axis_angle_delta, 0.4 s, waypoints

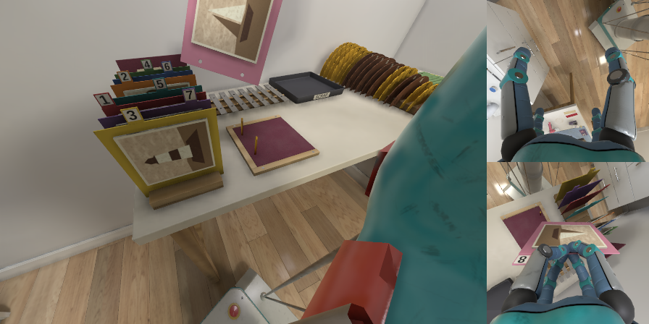R 412 -339 269, -7 52 -85, 100 2 -7, 0, tips 0 -5 121, 9 0 124, 0 8 123, -7 0 123. L 343 467 347, 0 1 -100, 0 -100 -1, 126, tips 0 73 123, 73 0 123, 0 -73 123, -73 0 123. Base. Head -45 46. Camera 133 -57 248, 49 -49 -72, -71 -71 0

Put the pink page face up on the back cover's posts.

right position: 0.2 -4.7 -3.6; rotation: 0.68 0.36 -0.64 25.1; thumb: 0.0 2.5 -2.1; index: -4.0 0.0 -4.7; middle: 0.1 -3.8 -4.0; ring: 3.8 0.0 -3.9
left position: 0.0 0.0 0.0
base: 0.0 0.0 0.0
head: 0.1 0.0
